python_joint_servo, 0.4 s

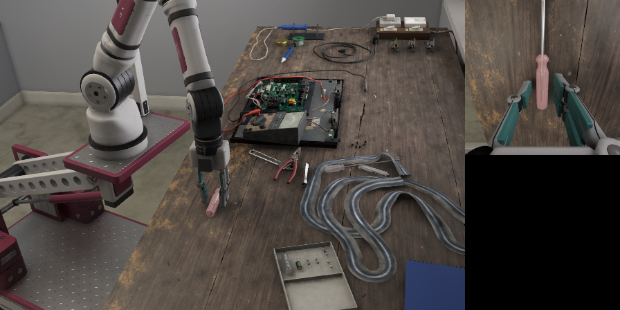R joints -12 27 -31 125 25 33 34, 722 -103 30, 0 -1 -100, 95 31 0, 37. Torso joints 296. Camera 1352 -967 795, -47 71 -52, 86 51 -7
arm.servo_j([-0.202, 0.476, -0.545, 2.187, 0.437, 0.582, 0.593])
arm.gripper.move(0.037)
torso.move(0.296)

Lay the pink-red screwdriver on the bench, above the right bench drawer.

arm.servo_j([-0.278, 0.375, -0.627, 2.155, 0.331, 0.703, 0.686])
